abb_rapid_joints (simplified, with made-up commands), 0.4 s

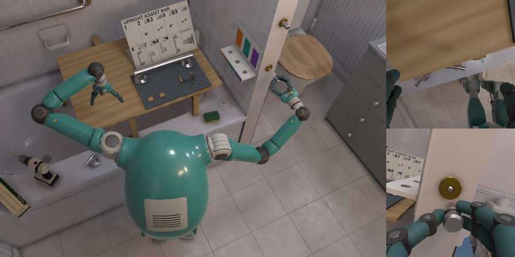R joints 32 47 70 90 -80 80 -156, 475 -596 998, 92 38 2, 36 -88 32, 14, tips 0 -15 145, 12 15 146, -12 16 147. L joints 127 99 -70 123 -64 100 -34, 398 292 973, 0 0 -100, 1 -100 0, 126, tips 0 75 145, 12 -74 147, -12 -74 147. Torso joints 342. Base. Camera -623 -63 2329, 52 -5 -85, -6 -100 2
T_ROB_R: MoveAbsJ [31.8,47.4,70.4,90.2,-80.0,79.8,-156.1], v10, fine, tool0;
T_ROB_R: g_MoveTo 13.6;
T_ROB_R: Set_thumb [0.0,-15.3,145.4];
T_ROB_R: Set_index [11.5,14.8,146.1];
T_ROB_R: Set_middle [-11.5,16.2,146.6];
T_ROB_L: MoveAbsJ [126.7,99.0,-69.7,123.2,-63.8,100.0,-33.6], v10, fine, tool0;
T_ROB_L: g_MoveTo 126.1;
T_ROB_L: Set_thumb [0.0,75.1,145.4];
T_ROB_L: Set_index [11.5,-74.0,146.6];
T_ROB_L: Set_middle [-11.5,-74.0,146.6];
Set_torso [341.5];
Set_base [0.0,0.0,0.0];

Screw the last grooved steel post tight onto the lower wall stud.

T_ROB_R: MoveAbsJ [33.7,47.9,68.6,93.2,-82.5,78.0,-152.0], v80, fine, tool0;
T_ROB_R: g_MoveTo 0.0;
T_ROB_R: Set_thumb [0.0,1.4,138.4];
T_ROB_R: Set_index [11.5,3.1,141.5];
T_ROB_R: Set_middle [-11.5,2.2,141.6];
T_ROB_L: MoveAbsJ [126.9,99.0,-69.5,123.1,-63.7,100.2,-33.5], v10, fine, tool0;
Set_torso [340.2];
Set_base [-0.1,0.0,0.0];
